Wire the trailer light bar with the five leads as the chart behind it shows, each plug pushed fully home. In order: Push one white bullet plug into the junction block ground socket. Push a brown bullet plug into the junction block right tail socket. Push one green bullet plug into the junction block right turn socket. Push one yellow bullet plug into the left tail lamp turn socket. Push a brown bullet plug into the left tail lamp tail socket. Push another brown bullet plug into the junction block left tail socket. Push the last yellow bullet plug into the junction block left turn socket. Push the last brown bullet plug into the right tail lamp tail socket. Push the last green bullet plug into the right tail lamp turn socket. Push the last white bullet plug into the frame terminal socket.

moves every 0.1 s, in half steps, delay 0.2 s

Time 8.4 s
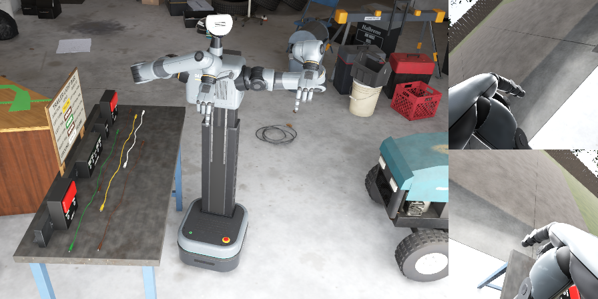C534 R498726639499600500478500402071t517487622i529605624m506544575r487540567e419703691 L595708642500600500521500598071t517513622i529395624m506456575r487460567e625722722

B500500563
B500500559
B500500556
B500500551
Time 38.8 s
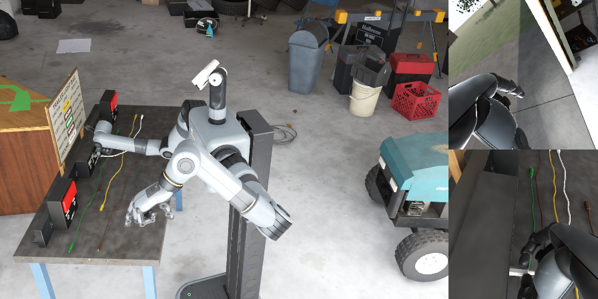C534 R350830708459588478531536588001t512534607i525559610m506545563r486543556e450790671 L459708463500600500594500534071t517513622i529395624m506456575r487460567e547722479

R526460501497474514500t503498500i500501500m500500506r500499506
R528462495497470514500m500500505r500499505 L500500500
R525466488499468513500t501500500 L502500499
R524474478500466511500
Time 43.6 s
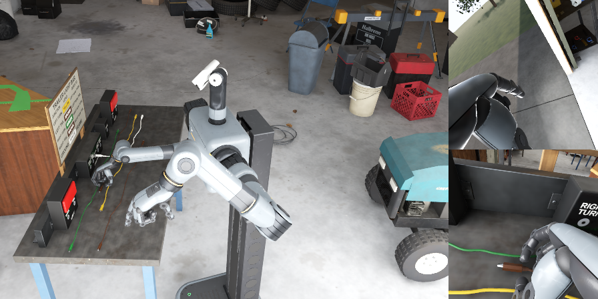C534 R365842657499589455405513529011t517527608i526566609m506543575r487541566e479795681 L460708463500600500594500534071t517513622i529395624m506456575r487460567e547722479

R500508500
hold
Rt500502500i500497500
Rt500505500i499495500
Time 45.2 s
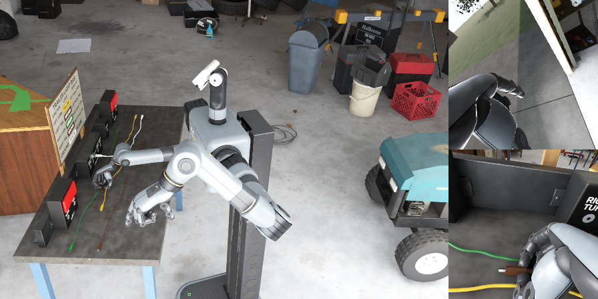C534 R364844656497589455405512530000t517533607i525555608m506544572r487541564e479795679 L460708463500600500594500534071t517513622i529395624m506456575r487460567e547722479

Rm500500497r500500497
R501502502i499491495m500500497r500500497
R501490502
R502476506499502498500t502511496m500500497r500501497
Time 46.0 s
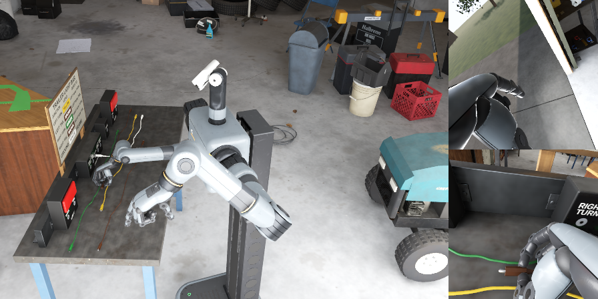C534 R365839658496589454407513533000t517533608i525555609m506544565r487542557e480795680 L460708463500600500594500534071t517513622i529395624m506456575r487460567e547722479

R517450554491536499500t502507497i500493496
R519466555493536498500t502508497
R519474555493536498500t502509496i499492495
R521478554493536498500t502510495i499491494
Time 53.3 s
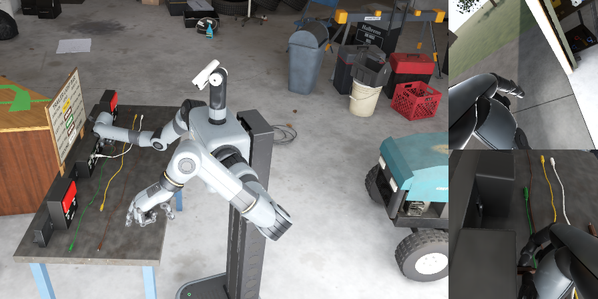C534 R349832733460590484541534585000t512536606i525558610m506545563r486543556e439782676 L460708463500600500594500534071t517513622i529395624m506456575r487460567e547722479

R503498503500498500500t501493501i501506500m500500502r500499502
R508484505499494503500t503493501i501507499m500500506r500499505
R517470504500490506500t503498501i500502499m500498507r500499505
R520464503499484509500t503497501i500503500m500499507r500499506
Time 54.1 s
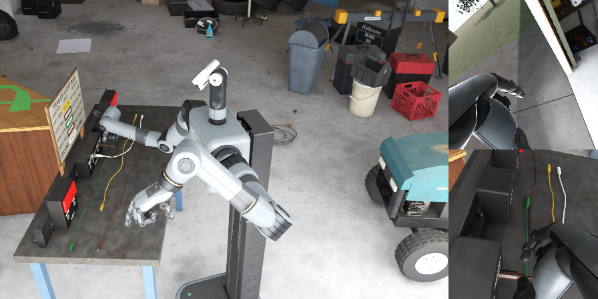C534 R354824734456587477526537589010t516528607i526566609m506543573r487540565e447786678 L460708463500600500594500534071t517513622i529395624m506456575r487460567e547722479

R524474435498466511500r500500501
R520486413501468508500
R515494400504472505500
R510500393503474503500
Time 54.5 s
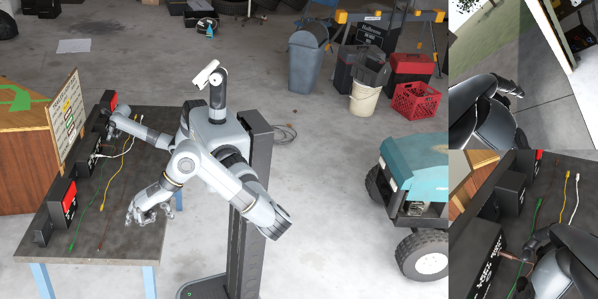C534 R360817723455582465500539592011t517527607i526566609m506544575r487540566e459792678 L460708463500600500594500534071t517513622i529395624m506456575r487460567e547722479

R510502393503474501500e540518469
R510502393503474503500e537514475
R509502396503474503500e541508490
R509500396503474503500e540502504
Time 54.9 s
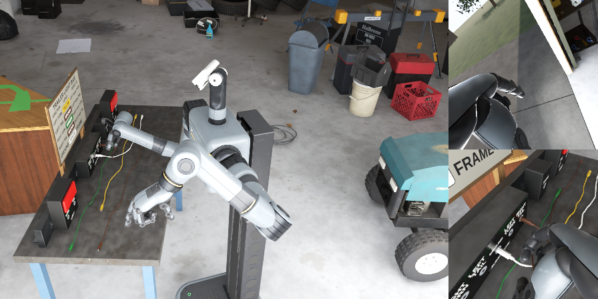C534 R363817700460583460480535592011t517527607i526566609m506544575r487540567e469797670 L460708463500600500594500534071t517513622i529395624m506456575r487460567e547722479

R511502395503474503500e533502502
R510502393503474503500e527502504
R507502392503474503500e519498510
R505504393503474503500e511500500
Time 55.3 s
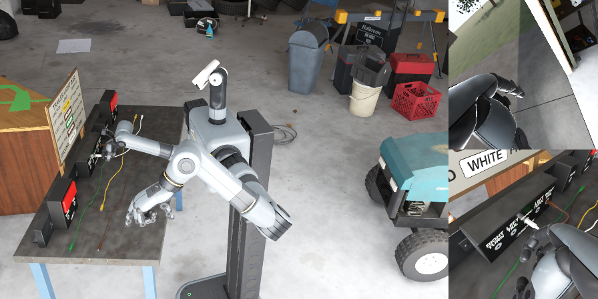C534 R366817676466583456462531587011t517527607i526566609m506544575r487540567e477798669 L460708463500600500594500534071t517513622i529395624m506456575r487460567e547722479

R503506393503474501500e504502488
R502506394503474503500e497504482
R501506392503474503500e495504481
R499508393503476503500e486502492
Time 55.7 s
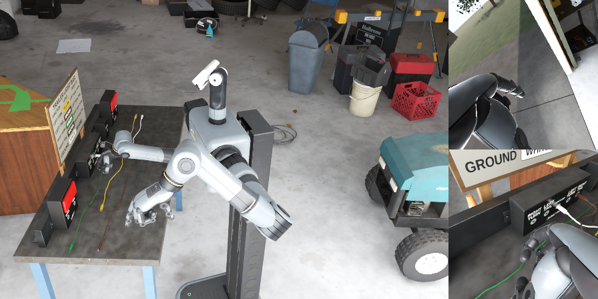C534 R367818652474584453445527579011t517527607i526566609m506544575r487540567e480799668 L460708463500600500594500534071t517513622i529395624m506456575r487460567e547722479

R497508394503476503500e479500495
R497510394501476504500e471500498
R495512393501476502500e467500492
R493512393503478503500e464500480
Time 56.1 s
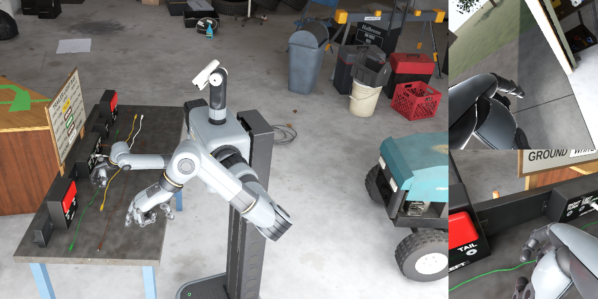C534 R368820628481585452431523568011t517527607i526566609m506544575r487540567e477799666 L460708463500600500594500534071t517513622i529395624m506456575r487460567e547722479

R495510393503478503500
R495510393503476503500
R494510391503476503500e453494478
R495512393503478503500e443488486
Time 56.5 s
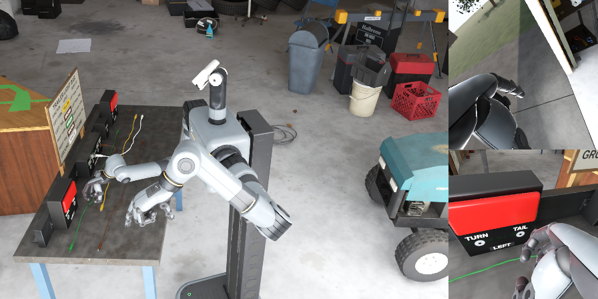C534 R367823605487586451420520556011t517527607i526566609m506544575r487540567e470799661 L460708463500600500594500534071t517513622i529395624m506456575r487460567e547722479

R493514395503478503500e447488474
R490516397503476503500e443484469
R485522401503476503500e438478473
R473538427503480501500e446478472
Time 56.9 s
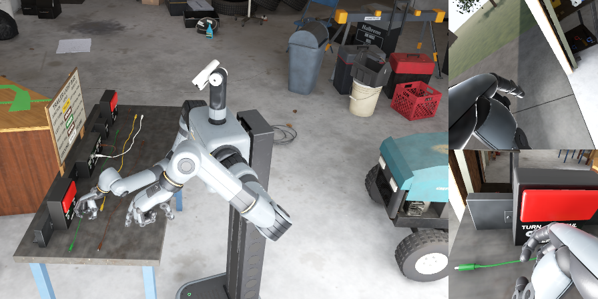C534 R366826581494588453411516542011t517527607i526566609m506544575r487540567e458797655 L460708463500600500594500534071t517513622i529395624m506456575r487460567e547722479

R461550455501484502500
R460552475501488502500
R464544486501492502500
R479526495498496501500
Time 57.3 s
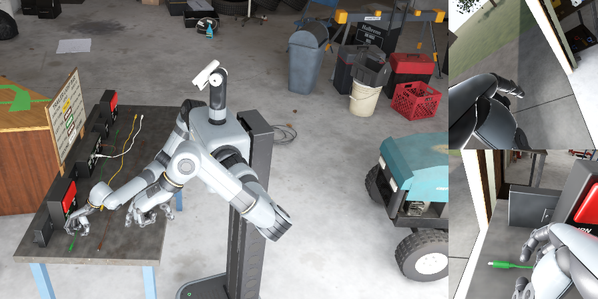C534 R359835567499589455405514529011t517527607i526566609m506544575r487540567e447793649 L460708463500600500594500534071t517513622i529395624m506456575r487460567e547722479

R494508500
hold
hold
hold
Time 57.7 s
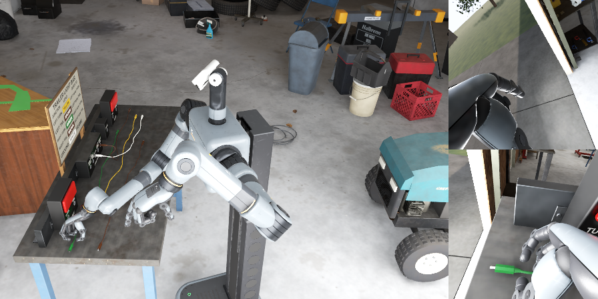C534 R356839565500589454405514526011t517527607i526566609m506544575r487540567e444791646 L460708463500600500594500534071t517513622i529395624m506456575r487460567e547722479

hold
R496506489e485490500
R492512480e474484495
R493516481e480488488
R495518487501500502500e492494486
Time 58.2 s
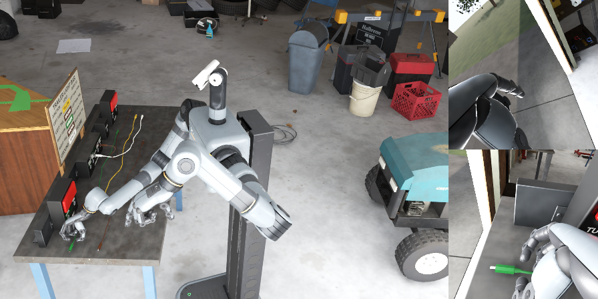C534 R355840565500589454405514527011t517527607i526566609m506544575r487540567e442790646 L460708463500600500594500534071t517513622i529395624m506456575r487460567e547722479

R499518492e494496491
R500514496500500500500e493496498
R501508502e494498502
R501504502
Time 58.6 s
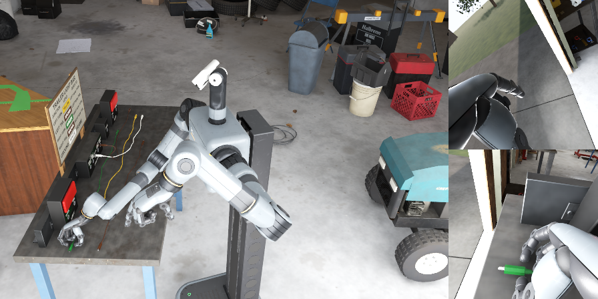C534 R354843561499589455404513527011t517527607i526566609m506544575r487540567e440788643 L460708463500600500594500534071t517513622i529395624m506456575r487460567e547722479

hold
Rt500503500i500498501
Rt500505500i499496501
hold
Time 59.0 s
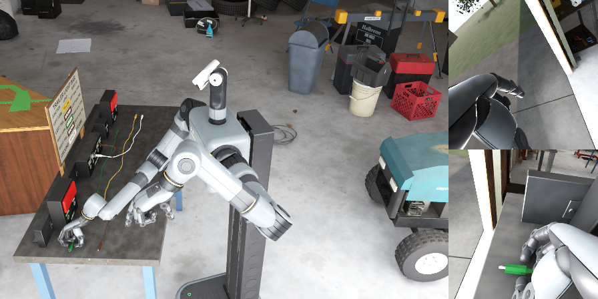C534 R354844561499589455404513527011t517527607i526565608m506544575r487540567e439788643 L460708463500600500594500534071t517513622i529395624m506456575r487460567e547722479

Ri499495500
Ri499495500
Rt500501500i499495500
Rt500502500i499495500
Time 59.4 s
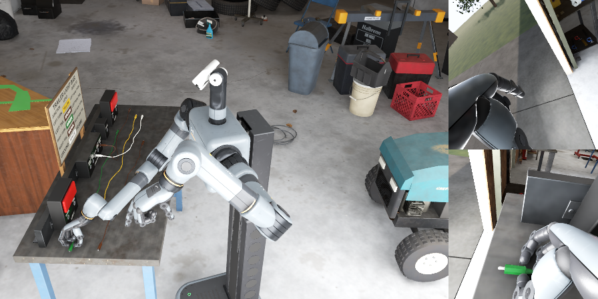C534 R354844562499589455404513527004t517532607i525561609m506544575r487540567e439788644 L460708463500600500594500534071t517513622i529395624m506456575r487460567e547722479

Rt500499500i500499500
Rt501503499i500496498m500500499r500500499
Rt501508497i499492496m500500497r500500497
Rt501510496i499490495
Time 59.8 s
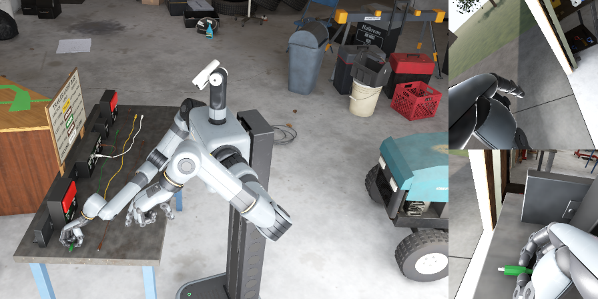C534 R354844562499589455405513527001t517532607i525557609m506544575r487540567e439788644 L460708463500600500594500534071t517513622i529395624m506456575r487460567e547722479

Rt501510496m500500497r500500497
Rm500500497r500500497
Rt502510496m500500497r500500497
Rm500500497r500500497
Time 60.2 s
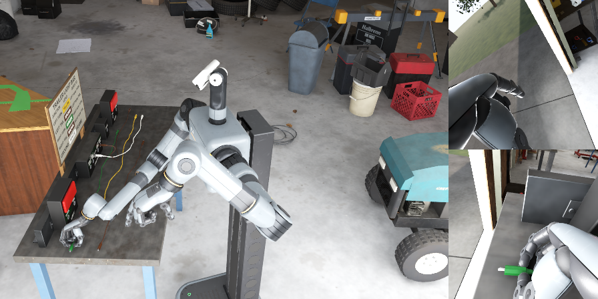C534 R354844561500589455405513527000t517533607i525555608m506544571r487540564e439788643 L460708463500600500594500534071t517513622i529395624m506456575r487460567e547722479

R501500502i499491495m500500497r500500497
R501490502
R505476507500504500500t502509497i500492496m500500497r500501498
R518460523497512499500t502506498i500495498m500500497r500501498
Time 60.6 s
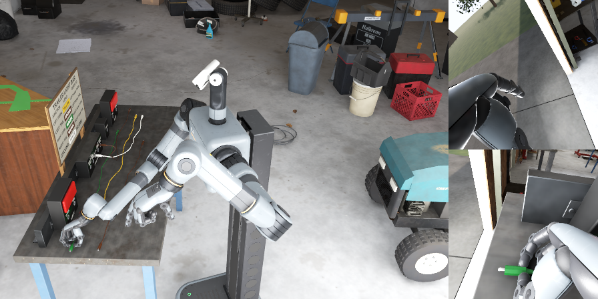C534 R354844562500589455405513527000t517533607i525555608m506544568r487540560e439788644 L460708463500600500594500534071t517513622i529395624m506456575r487460567e547722479

R531450541496518500500t502505498
R542442559494524500500m500501498r500501499
R548438567493530498500t502507498i500494497m500501499e548522552
R543446578493534498500t502508497i500493496r500502499e549518548
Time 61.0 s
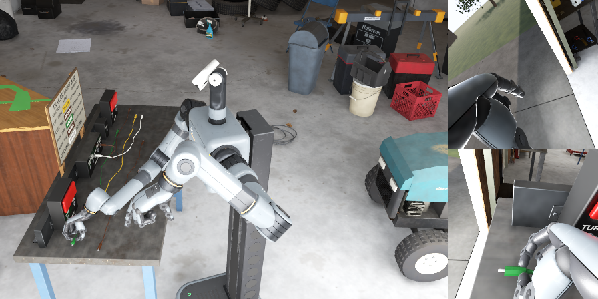C534 R358837566496588453407514534000t516533608i525556609m506544564r487541557e443791649 L460708463500600500594500534071t517513622i529395624m506456575r487460567e547722479

R536458582493534498500t502509496i500492495e551518542
R529470585493536498500t502510496i499491495e551516536
R525476585493536498500t502511495i499490494e548512530
R523480586493536498500e549508526
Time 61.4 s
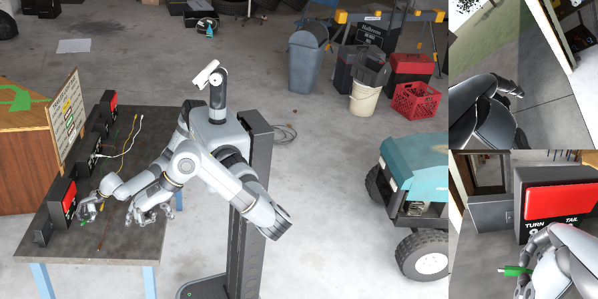C534 R367825582485586450418517554000t516534608i525555609m506545563r486543556e454795660 L460708463500600500594500534071t517513622i529395624m506456575r487460567e547722479

R521482586493536498500e548506524
R518484590493536498500e547504520
R517488592493538498500e544504519
R513492594493538498500e541502518
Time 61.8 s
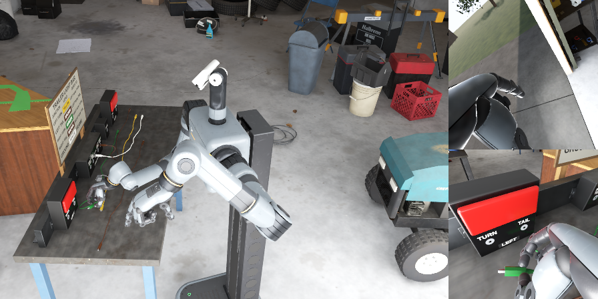C534 R371820601473583451435522573000t516534608i525555609m506545563r486543556e465797667 L460708463500600500594500534071t517513622i529395624m506456575r487460567e547722479

R508494598493536498500e541500516
R503498600493536498500e537498513
R501504603493536498500t503509496i499491495e531498514
R498508604493534498500t503508496i499492495e527498513
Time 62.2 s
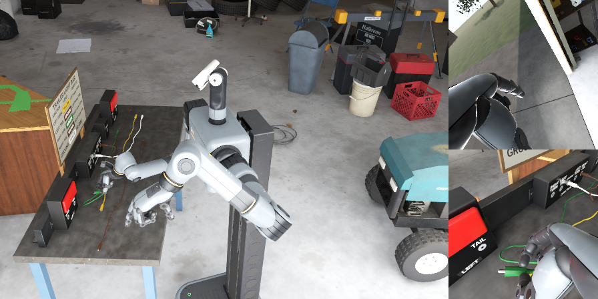C534 R374818621461580455457527586000t516534608i525555609m506545563r486543556e475798671 L460708463500600500594500534071t517513622i529395624m506456575r487460567e547722479

R491512604495534498500t503505498i500495498e521498509
R489514603495534498500e513496506
R488518601495532498500e507498508
R485518600494530500500e503498507 L500500500
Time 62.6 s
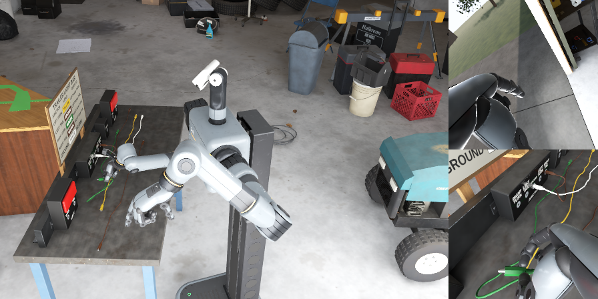C534 R372819644451578462481533592000t516534608i525555609m506545563r486543556e481797674 L460708463500600500594500534071t517513622i529395624m506456575r487460567e547722479

R484518601494530500500e496498506
R484518601495532498500t502506497i500494496e489498504
R481522593495532498500e479500502
R472534567496528500500i499493496
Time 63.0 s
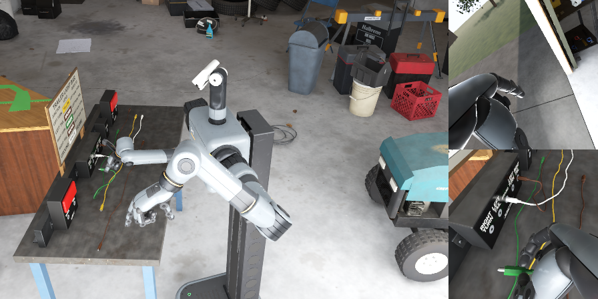C534 R369823667443577470503538592000t517533608i525556610m506545563r486543556e482797675 L460708463500600500594500534071t517513622i529395624m506456575r487460567e547722479

R463544538496524500500t502508497
R461544515497520499500t502509496i500492495
R467540502498514501500t502510496i499491495
R480524497500508500500t502511495i499490494
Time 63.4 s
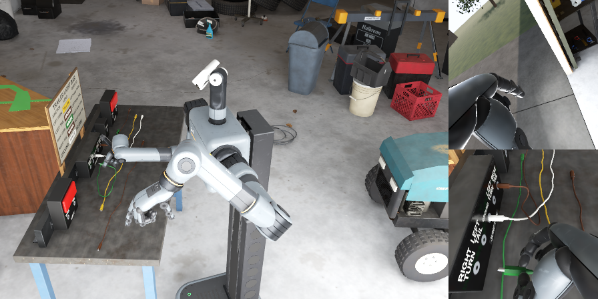C534 R362830683439576479523543588000t517533608i525555609m506545563r486543556e475797674 L460708463500600500594500534071t517513622i529395624m506456575r487460567e547722479

hold
Rt502509496i499491495
Rt502506498i500494497
R500500500t502505498i500495497
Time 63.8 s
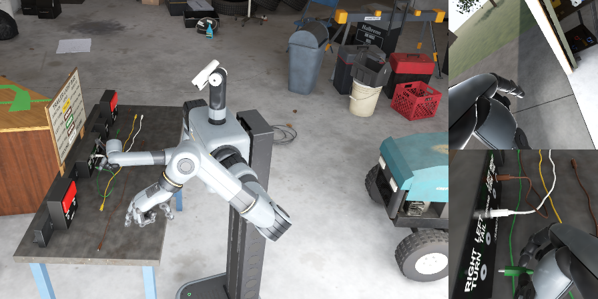C534 R357836683438576483529543585000t516534608i525555609m506545563r486543556e470797671 L460708463500600500594500534071t517513622i529395624m506456575r487460567e547722479

R493502498
R487502499
R485500500
R485500500
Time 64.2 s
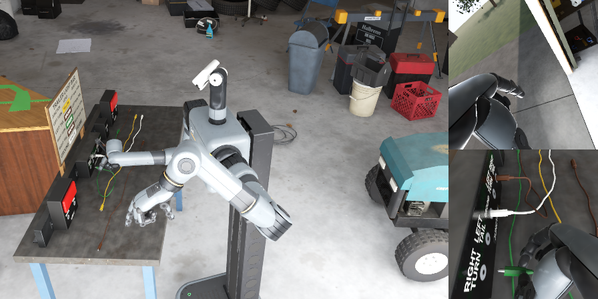C534 R357836683438576483529543585000t516533608i525555609m506545563r486543556e469797671 L460708463500600500594500534071t517513622i529395624m506456575r487460567e547722479

R487500499
R489500498
R489500500
R490498502499498496500
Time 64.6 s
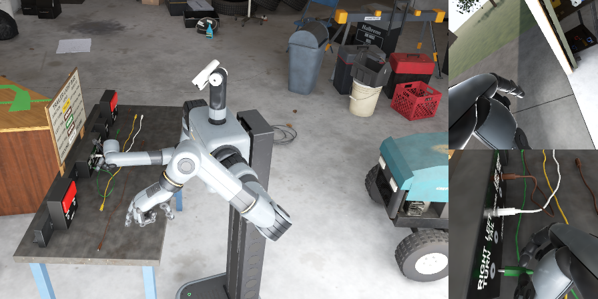C534 R354836683438577483529543585000t516533608i525556609m506545563r486543556e466797671 L460708463500600500594500534071t517513622i529395624m506456575r487460567e547722479

R492492501499496486500
R492486501499496477500t502506498i500494497e458484508
R492486501501494470500t502507498i499493497
R490488502501494470500t503508497i500492496
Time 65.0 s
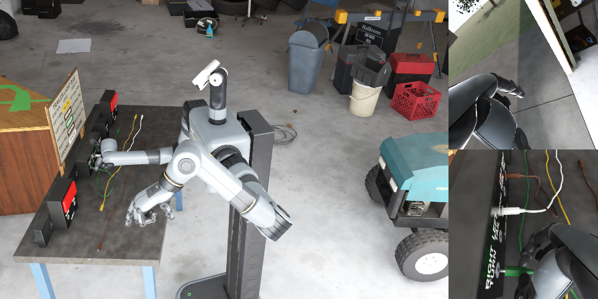C534 R352835683442579482530542586000t516534608i525556609m506545563r486543556e463796670 L460708463500600500594500534071t517513622i529395624m506456575r487460567e547722479

R489494500499496481500t503509496i499491495
Ri499490494
R493498498t504510496i499489494
hold
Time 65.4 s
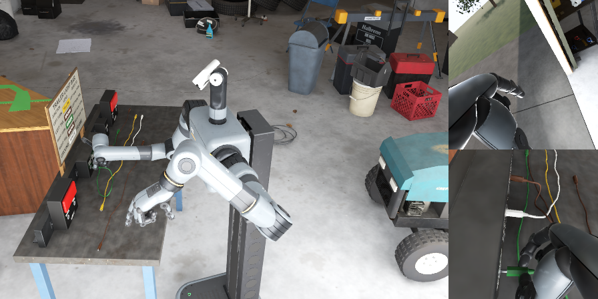C534 R352833683458589480535535587000t515534607i525556609m506545563r486543556e453792671 L460708463500600500594500534071t517513622i529395624m506456575r487460567e547722479

hold
Rt504510495
hold
hold
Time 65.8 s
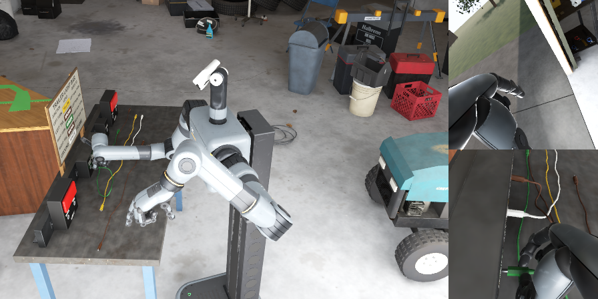C534 R352833683459589480535535587000t515535607i525556610m506545563r486543556e453792671 L460708463500600500594500534071t517513622i529395624m506456575r487460567e547722479

R497500499
R499500498
R499498498
R500494500t503509496i499490494
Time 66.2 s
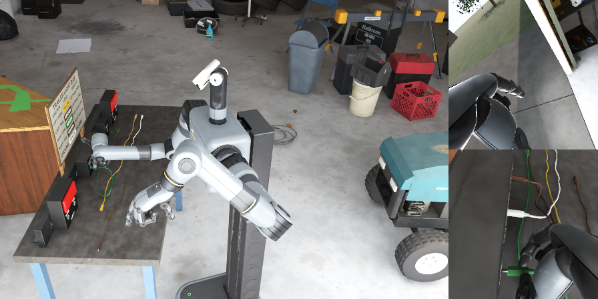C534 R352833683459589480535535587000t515535607i525556610m506545563r486543556e453792671 L460708463500600500594500534071t517513622i529395624m506456575r487460567e547722479

R496494500t504510495i499489493
R494498500
hold
R495500498
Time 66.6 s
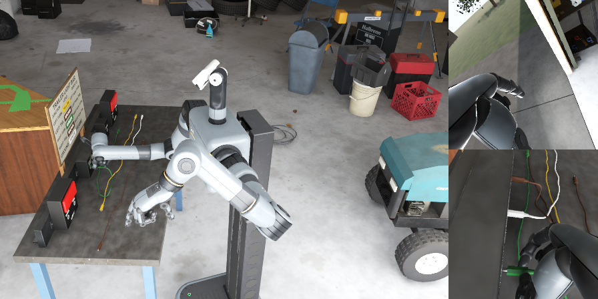C534 R352832683459589480535535587000t515535607i525556610m506545563r486543556e453792671 L460708463500600500594500534071t517513622i529395624m506456575r487460567e547722479

hold
hold
hold
R495500498
R493500498t505515492i499484490m500500501r500499501
